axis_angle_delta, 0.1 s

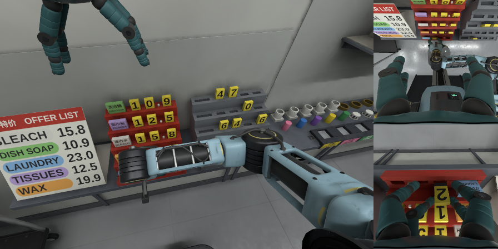R 411 66 877, 39 0 -92, 0 100 0, 59, tips 18 -38 131, 19 37 131, -19 35 131, -19 -9 132. L 418 69 1289, 0 0 -100, 0 -100 0, 112, tips 19 66 131, 19 -66 131, -19 -66 131, -19 66 131. Base. Head -11 49. Camera 130 -15 1421, 65 -13 -75, -20 -98 0

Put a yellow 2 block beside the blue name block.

right position: 0.0 0.1 -0.5; rotation: 0.98 -0.14 0.12 0.1; gripper: 5.9; thumb: 0.0 -0.1 0.0; index: 0.0 0.1 0.0; middle: 0.0 -1.3 -0.2; ring: 0.0 1.1 -0.5
left position: 0.0 0.0 0.0
base: 0.0 0.0 0.0
head: 0.0 -0.1
